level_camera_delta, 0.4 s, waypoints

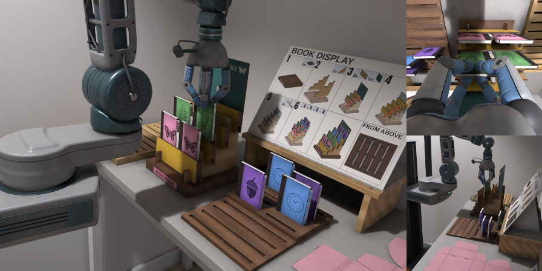R 26 249 894, 1 100 1, 11 -1 99, 12, tips 0 -15 156, 15 0 157, 0 15 157, -15 0 156. Base. Camera 492, 3 36 93, 100 -8 0

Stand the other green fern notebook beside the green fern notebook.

R500511500500500500488t500510495i483500491m500483491r516500491 B500500500
